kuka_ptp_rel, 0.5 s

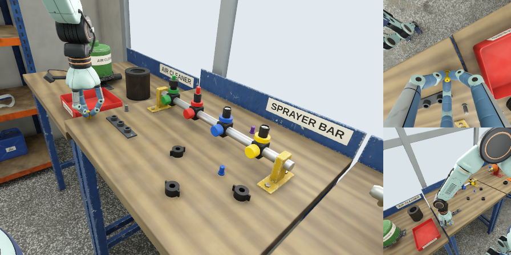R joints -44 35 101 -9 38 20, 345 360 29, 0 0 -100, 86 51 0, 7, tips 0 -11 146, 10 6 146, -10 5 146. Torso joints 274. Base. Camera 94 -353 395, 62 60 -50, 73 -68 8

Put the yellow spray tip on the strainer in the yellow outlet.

PTP_REL {A1 9.79, A2 -7.27, A3 3.96, A4 2.05, A5 2.37, A6 -11.56}
GRIP(0.0)
